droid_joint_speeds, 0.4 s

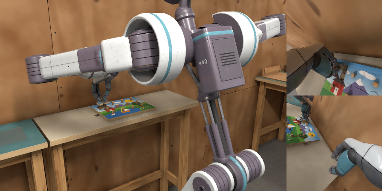R joints 146 80 -133 116 92 -39 -2, 633 -377 154, 3 2 -100, 82 58 4, 34, tips 21 31 154, 33 85 154, 9 85 155. L joints 99 35 -91 115 43 -109 121, 672 101 74, 2 3 -100, -70 -71 -3, 2, tips 22 -45 153, 34 -68 155, 9 -67 155. Torso joints 479. Base. Camera -664 704 552, 79 -53 -31, -56 -83 -1

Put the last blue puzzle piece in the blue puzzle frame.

[0.00, 0.00, 0.00, 0.00, 0.00, 0.00, 0.00, 0.72, 0.000, 0.000, 0.000, 0.000, 0.000, 0.000, 0.000, 0.000, 0.000, -0.01, 0.00, -0.06, 0.02, -0.08, 0.05, -0.06, 1.00, 0.000, 0.000, 0.000, 0.000, 0.000, 0.000, 0.000, 0.000, 0.000, 0.000, 0.000, 0.000, 0.000]
